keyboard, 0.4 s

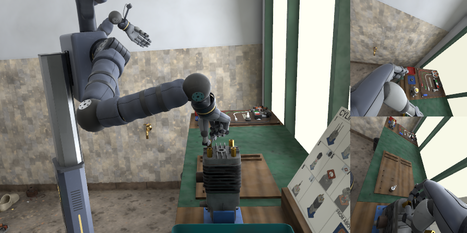R 86 332 880, -1 100 0, 51 1 86, 1, tips 18 34 106, 19 58 108, 7 43 64, -10 41 58, -21 40 52. L -158 21 1869, 82 54 -17, 1 -32 -95, 96, tips 15 12 123, 21 -106 124, 4 -106 125, -13 -107 122, -28 -104 102. Base. Camera 576, -2 26 97, 100 7 0

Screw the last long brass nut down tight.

R> a2 s2 e48 x1 middle 0 2 0 ring -1 1 -1
